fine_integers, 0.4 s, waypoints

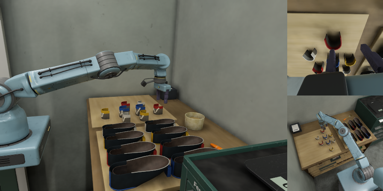R 751 149 102, -1 -1 -100, 23 -97 1, 59. Camera 357 -820 416, 29 92 -28, 96 -29 3
75060,14933,10198,31132,3592,-113,5918

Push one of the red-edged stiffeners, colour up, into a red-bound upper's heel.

74920,18455,10042,31217,2775,-117,5919
